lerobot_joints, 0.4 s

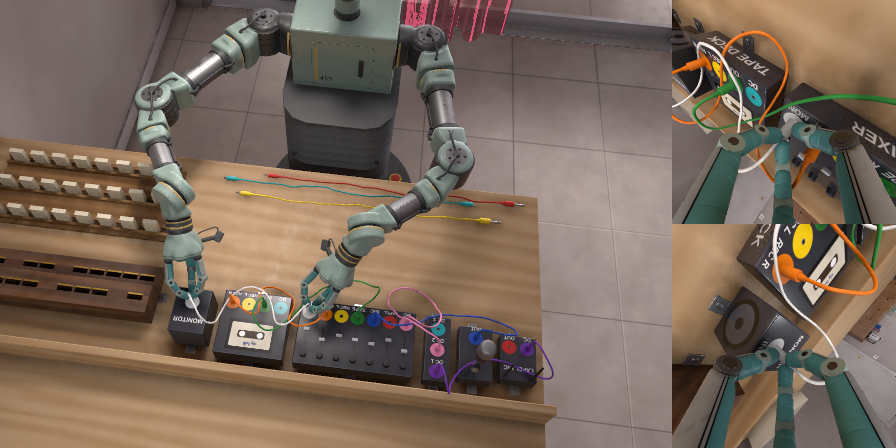R joints 91 40 -86 71 93 -61 38, 752 -270 120, 67 20 -71, 70 13 70, 8, tips 0 -15 147, 8 6 145, -9 7 145. L joints 87 18 -85 65 97 -59 25, 727 10 77, 50 -45 -74, -57 47 -67, 11, tips 0 19 147, 8 -6 144, -9 -7 144. Torso joints 229. Base. Camera 1314 124 1511, -49 -5 -87, -13 99 1
{"right_j1.pos": 91.4, "right_j2.pos": 40.3, "right_j3.pos": -85.9, "right_j4.pos": 70.6, "right_j5.pos": 93.2, "right_j6.pos": -60.7, "right_j7.pos": 38.4, "right_grip.pos": 6, "right_thumb_x.pos": 0.0, "right_thumb_y.pos": -14.9, "right_thumb_z.pos": 146.6, "right_index_x.pos": 7.6, "right_index_y.pos": 5.9, "right_index_z.pos": 144.7, "right_middle_x.pos": -9.2, "right_middle_y.pos": 7.2, "right_middle_z.pos": 145.3, "left_j1.pos": 87.3, "left_j2.pos": 17.9, "left_j3.pos": -84.9, "left_j4.pos": 65.5, "left_j5.pos": 96.7, "left_j6.pos": -59.1, "left_j7.pos": 25.0, "left_grip.pos": 8, "left_thumb_x.pos": 0.0, "left_thumb_y.pos": 18.8, "left_thumb_z.pos": 146.9, "left_index_x.pos": 8.1, "left_index_y.pos": -6.3, "left_index_z.pos": 143.7, "left_middle_x.pos": -9.1, "left_middle_y.pos": -6.9, "left_middle_z.pos": 144.2, "t1.pos": 229.5, "forward.pos": 0.0, "left.pos": 0.0, "turn_left.pos": 0.0}

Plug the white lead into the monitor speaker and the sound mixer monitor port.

{"right_j1.pos": 91.5, "right_j2.pos": 39.4, "right_j3.pos": -86.1, "right_j4.pos": 68.8, "right_j5.pos": 94.6, "right_j6.pos": -61.8, "right_j7.pos": 37.4, "right_grip.pos": 0, "right_thumb_x.pos": 0.0, "right_thumb_y.pos": -16.9, "right_thumb_z.pos": 146.6, "right_index_x.pos": 7.4, "right_index_y.pos": 3.2, "right_index_z.pos": 141.7, "right_middle_x.pos": -7.4, "right_middle_y.pos": 4.6, "right_middle_z.pos": 143.1, "left_j1.pos": 88.0, "left_j2.pos": 17.2, "left_j3.pos": -86.4, "left_j4.pos": 63.9, "left_j5.pos": 98.7, "left_j6.pos": -59.2, "left_j7.pos": 23.9, "left_grip.pos": 0, "left_thumb_x.pos": 0.0, "left_thumb_y.pos": 18.7, "left_thumb_z.pos": 146.9, "left_index_x.pos": 7.7, "left_index_y.pos": -5.0, "left_index_z.pos": 142.0, "left_middle_x.pos": -8.1, "left_middle_y.pos": -4.6, "left_middle_z.pos": 142.0, "t1.pos": 223.3, "forward.pos": -0.1, "left.pos": 0.2, "turn_left.pos": 0.0}
